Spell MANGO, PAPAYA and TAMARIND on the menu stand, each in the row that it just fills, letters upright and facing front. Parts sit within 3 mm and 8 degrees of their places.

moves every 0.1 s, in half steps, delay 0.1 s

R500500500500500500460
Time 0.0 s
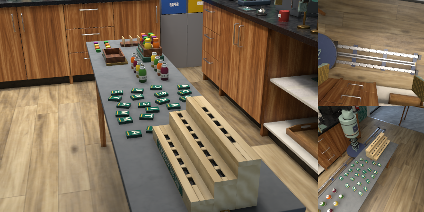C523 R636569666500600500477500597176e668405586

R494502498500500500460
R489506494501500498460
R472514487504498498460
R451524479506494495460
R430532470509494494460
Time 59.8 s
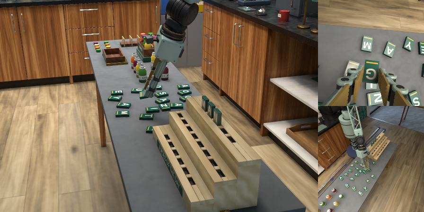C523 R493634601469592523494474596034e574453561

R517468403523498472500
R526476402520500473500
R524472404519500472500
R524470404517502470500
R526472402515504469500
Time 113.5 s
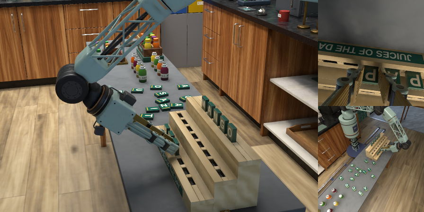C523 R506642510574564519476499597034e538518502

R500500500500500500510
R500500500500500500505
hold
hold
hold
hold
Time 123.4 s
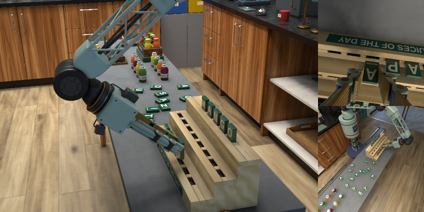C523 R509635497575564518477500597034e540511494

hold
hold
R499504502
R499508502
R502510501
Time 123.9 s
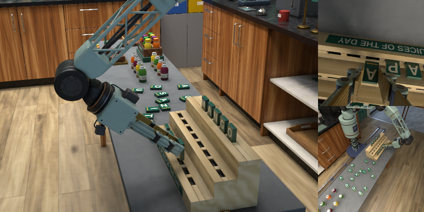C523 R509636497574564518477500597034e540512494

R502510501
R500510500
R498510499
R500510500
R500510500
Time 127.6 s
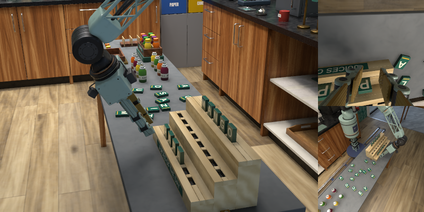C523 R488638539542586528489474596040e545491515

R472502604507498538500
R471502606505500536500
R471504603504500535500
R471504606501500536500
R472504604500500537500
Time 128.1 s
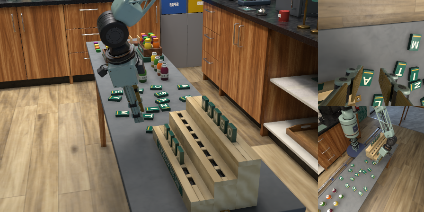C523 R480640567514593533499467594040e551477530

R471504603498502536500
R471504603498502536500
R470506604497502535500
R471508603494502535500
R471508603493502537500
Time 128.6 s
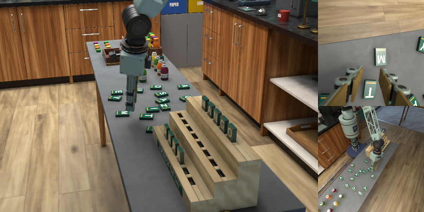C523 R472641595486594530511471595040e558472550

R469508602493500537500
R469510602491500536500
R469510602490500537500
R468508601488500536500
R467506598489500534500
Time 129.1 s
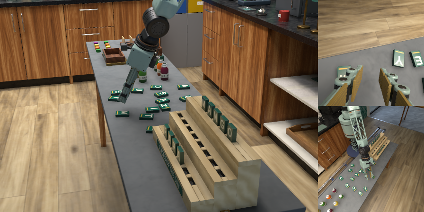C523 R464644622458588523520484597040e564475574

R466506592489498532500
R473506577490498527500
R480502557493498522500
R487500535496498515500
R494500521498500509500
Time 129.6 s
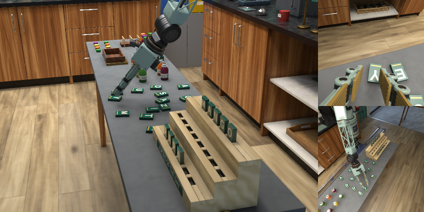C523 R457646643438577515522498598040e569486593

R497502508
hold
R499500502500500503500
hold
hold
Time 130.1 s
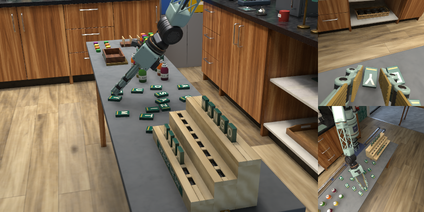C523 R456646646435574515522500598040e570488596

R500504500500500500510
R502510501
R502520501
R500524500
R500526500
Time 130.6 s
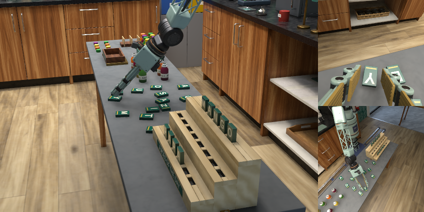C523 R456649646435574514522500598050e569491597

R500524500
R500516500
R500508500
hold
hold
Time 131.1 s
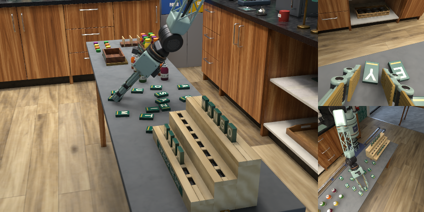C523 R456654646435574514522500598050e568494597

hold
R499498502500500500460
R499500502500500500460
R500500500500500500460
R500500500500500500460
R500500500500500500464
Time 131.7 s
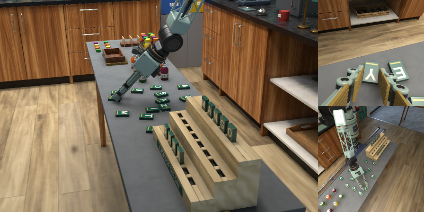C523 R456654646435574514522500598035e568494597

hold
R500498500
R500490500
R501480496501500498500
R504464481502500494500
R506452462504502488500
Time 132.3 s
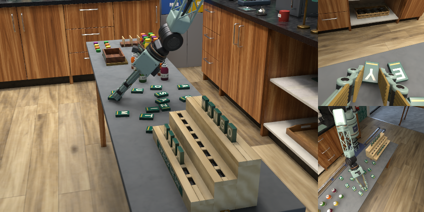C523 R456651645435574515522500598034e569490596

R510458430507502480500
R512472404510500473500
R514482394511500468500
R518488389511500468500
R523492385510500470500
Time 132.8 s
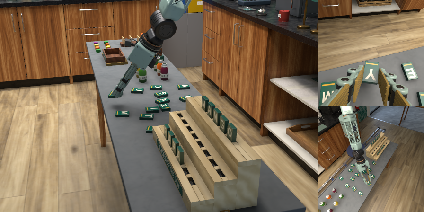C523 R458642627448583520521489597034e566477579

R524494388510498470500
R532498384508498466500
R526494388508498469500
R528492389505498469500
R527490393505498469500
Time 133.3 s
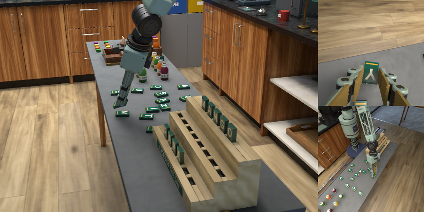C523 R465639594473592528514475596034e559469549

R527492393504498468500
R530494393504498468500
R532492394503498470500
R532492394500498470500
R533492395498498469500
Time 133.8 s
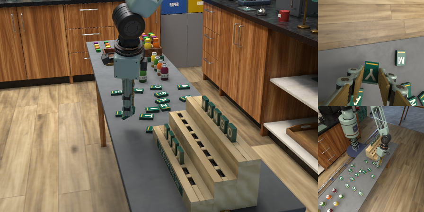C523 R474637565498595532503468595034e555470528

R535490396498498469500
R535492396497500468500
R536492395497500468500
R538494396494498468500
R541492398494498468500
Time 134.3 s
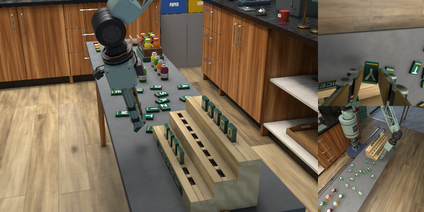C523 R484634537523592531493470595034e551477511

R541492401492500467500
R542492399491500466500
R543492402488498466500
R544494403488498466500
R546494405488500466500
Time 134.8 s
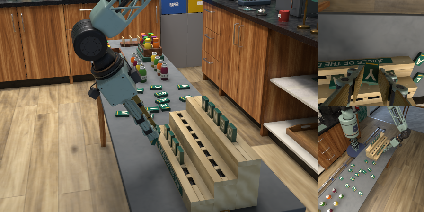C523 R495631510547585525483481597034e547488497

R548496406486500465500
R549500414486498465500
R549506424488498469500
R543516445491500476500
R533524465493500482500
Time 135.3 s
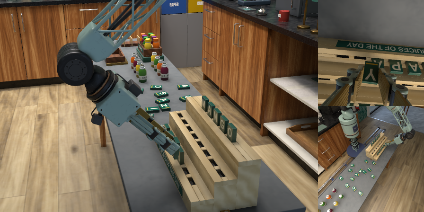C523 R508631487568571519476496597034e544501487

R521524486
R508518499498502496500
R503508502
hold
hold
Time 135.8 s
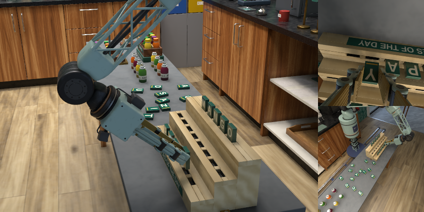C523 R512635484572567517477500597034e543506486

hold
R498504499
R500510500
R500512500
R500512500
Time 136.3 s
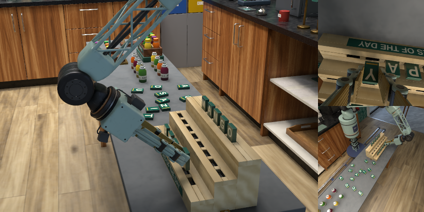C523 R512636484572567517476500597034e543507486

R500510500
R500510500
R500510500
R500510500
R500510500
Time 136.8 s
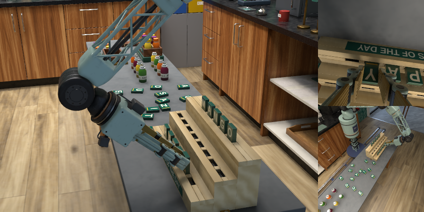C523 R512639484572567517476500597034e542509486

R500510500
R500512500
R500512500
hold
hold
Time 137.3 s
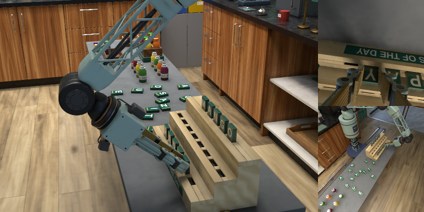C523 R512642484573567518476500597034e541512486

R500500500
hold
hold
hold
R500500500501500498510
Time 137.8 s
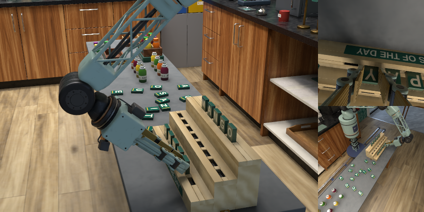C523 R512642484572567517476500597034e541511486

R500500500500500500505
hold
hold
R497500500
R491498498
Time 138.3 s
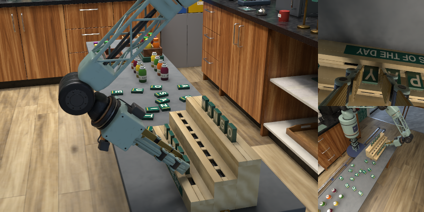C523 R512642484572567517476500597040e541511486

R478492496502500501500
R458480496503500502500
R448472509505498506500
R452478541511494516500
R463486570516490525500
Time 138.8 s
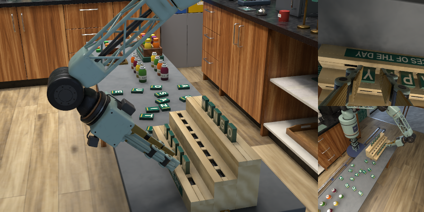C523 R503637485569569520476496597040e541513486

R469488582518488529500
R471492583520486530500
R473494587519482532500
R473492590517480530500
R476490592515480531500
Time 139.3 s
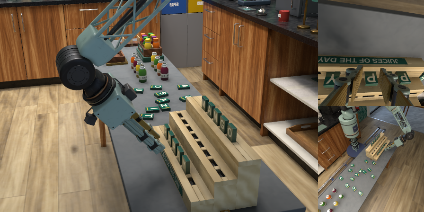C523 R494635508548579539469474591040e546493491

R478494593511478528500
R483494597508476529500
R484494598506476529500
R490494600502476527500
R492496601498478526500
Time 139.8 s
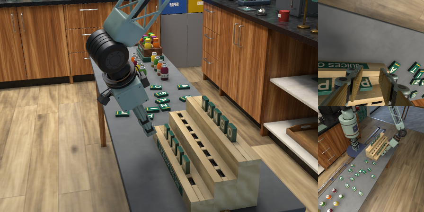C523 R489634531522584550462460583040e552478498

R496498602494478525500
R502498601491480526500
R505500601486482525500
R506502599482484524500
R510504600479486522500
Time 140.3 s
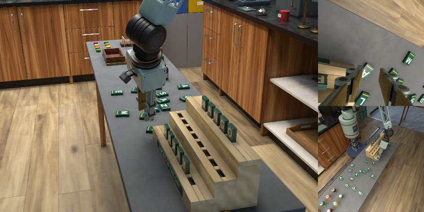C523 R488634559493588546456456578040e560461518

R514506598476486519500
R513508597474488521500
R517508595473490520500
R519510592471492518500
R517510588472494517500
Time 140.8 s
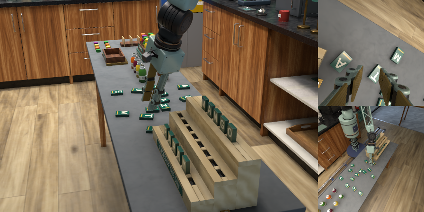C523 R491636585472593524455465582040e569454550

R519512579474494515500
R516510572475494514500
R517512575475494514500
R519514584472492514500
R521516593471492516500
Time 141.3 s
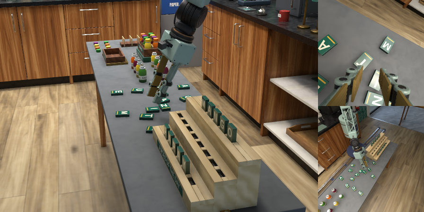C523 R497640608458591498454480586040e581460586

R527518595471490516500
R525518591472488517500
R526518589474486515500
R523516577479488512500
R519514562483490510500
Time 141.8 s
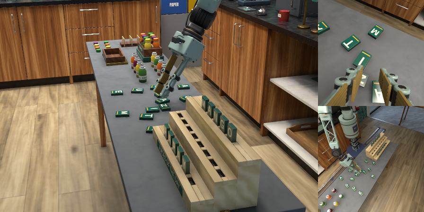C523 R503644630450582473446495584040e590473612

R512510541490492507500
R508506526
R502502511498500503500
hold
hold
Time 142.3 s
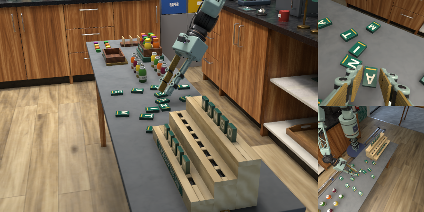C523 R506646641448576462441501581040e595484624

hold
hold
R500504500500500500510
R500510500
R500520500
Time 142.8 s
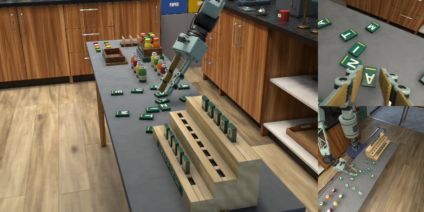C523 R506647641448576462441500581040e595485625

R500526500
R500526500
R500524500
R500516500
R500508500
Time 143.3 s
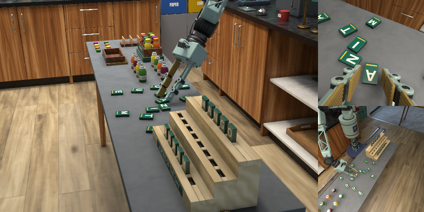C523 R506653641448576462441501581050e594489626

hold
hold
hold
R500500500501500498460
R500500500501500498460
R500500500500500500460
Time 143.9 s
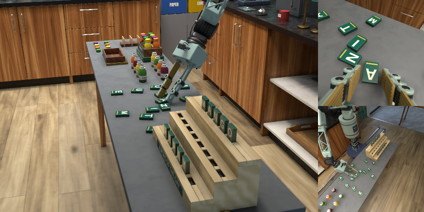C523 R506654641448577462441500581050e594489626

R500500500500500500460
R500500500500500500464
hold
R500496500
R500488500
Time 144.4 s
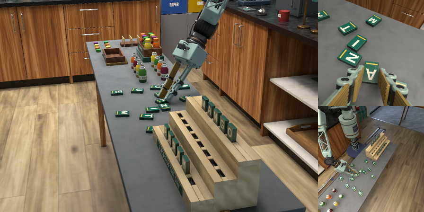C523 R506654641448577462441500581034e594489626

R496472492503502500500
R492454477504504498500
R483450452509506494500
R473458425516508492500
R466470405520510490500
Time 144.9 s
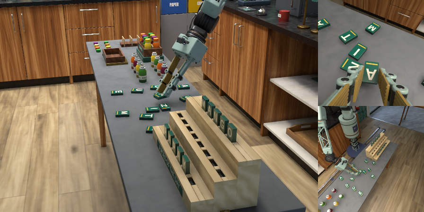C523 R504644634448579468445497583034e591475614

R467478401521512488500
R470482400522510487500
R472484400524506485500
R475484399526506485500
R475486399526506485500
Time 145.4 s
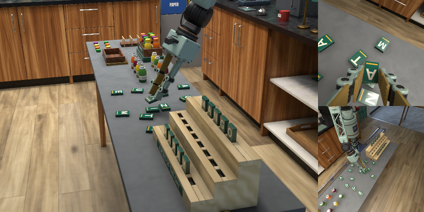C523 R495638607454588491452484586034e580458583

R479488397526506485500
R484488398526506485500
R488490409525504486500
R493494430521504488500
R496496445514504491500
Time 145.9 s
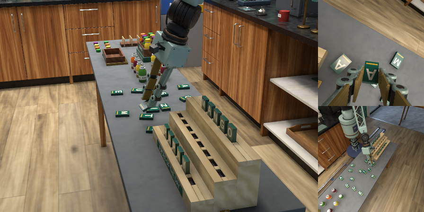C523 R491635581466593515453469583034e571451551

R501500448510502490500
R493494440514502491500
R494494418520506487500
R494488401525510484500
R496490395524512481500
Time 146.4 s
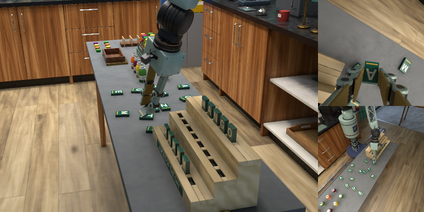C523 R490633563476592530453462580034e567452527

R499492394523512480500
R502492397520514480500
R505492396517516480500
R506494398513516480500
R509494397508518479500
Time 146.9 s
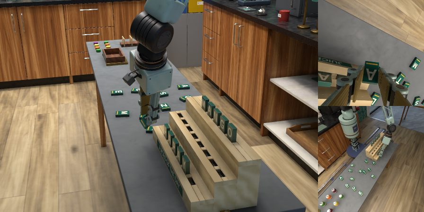C523 R491631538496588547455456578034e562459503

R512496400507520478500
R516498402504522475500
R518498406499522474500
R520498410495522474500
R523500412490522473500
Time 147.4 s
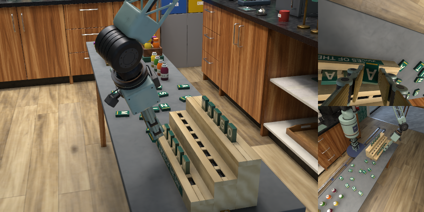C523 R496629510524583550460461583034e556473484

R525502419489522472500
R527502423487522470500
R529504427485520469500
R531506431484518468500
R532508437484518471500
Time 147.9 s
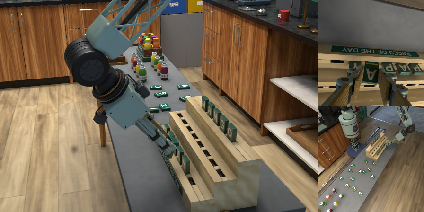C523 R505629484555576534468482593034e549493478

R532512444484516471500
R531518455486512475500
R528526473490510480500
R521526488494508488500
R510524500
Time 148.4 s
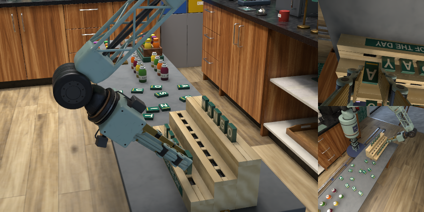C523 R514633471573565519475499597034e544508477

R502514504
R498506503499500502500
hold
hold
hold
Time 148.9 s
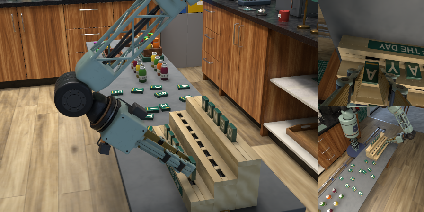C523 R515635471574565518477500597034e544509478

R499502502
R500506500
R502510501
R500510500
R500510500
R500512500
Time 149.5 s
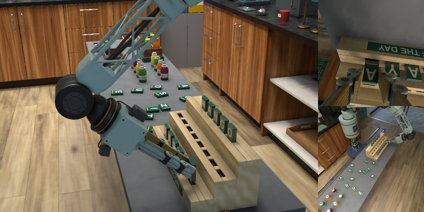C523 R515637471574565518477500597034e543511478

R500512500
R500510500
R500510500
R500510500
R500510500
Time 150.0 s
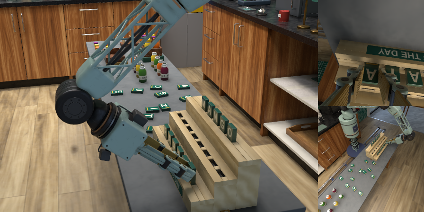C523 R515640471574565518477500597034e543513478

R500510500
R500508500
hold
hold
R500500500
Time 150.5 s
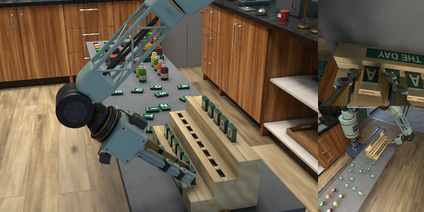C523 R515642471574565518477500597034e543514478

hold
hold
hold
R500500500500500500510
R500500500500500500505
hold
